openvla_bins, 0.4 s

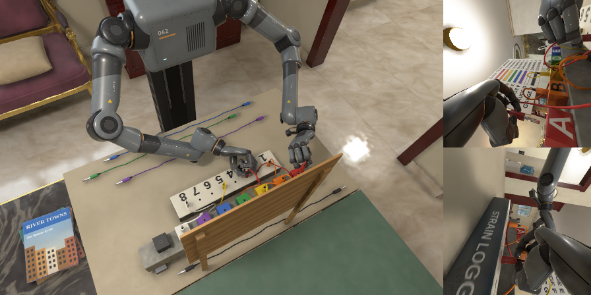R 103 100 1080, 41 91 -5, 91 -41 -8, 0, tips 15 35 107, 25 54 109, 6 44 65, -13 41 58. L 277 72 986, 19 97 -17, 64 1 77, 0, tips 8 -36 107, 24 -53 111, 6 -46 63, -14 -44 56. Base. Camera 1896, 3 -52 -86

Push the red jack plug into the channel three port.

128 124 122 128 128 128 0 128 128 128 128 129 128 128 129 128 128 129 128 128 128 128 128 128 128 0 128 128 128 128 128 128 128 128 128 128 128 128 128 128 128
